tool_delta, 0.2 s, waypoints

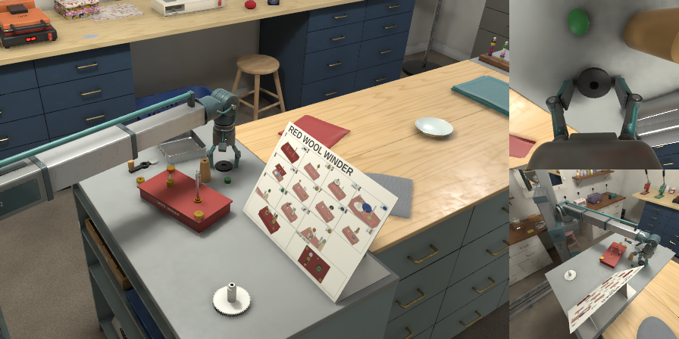R -68 973 1472, 0 100 0, -100 0 -4, 70. Base. Camera 986, 2 56 83, 100 -4 0

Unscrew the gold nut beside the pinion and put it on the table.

R500500496500500500500 B500500500
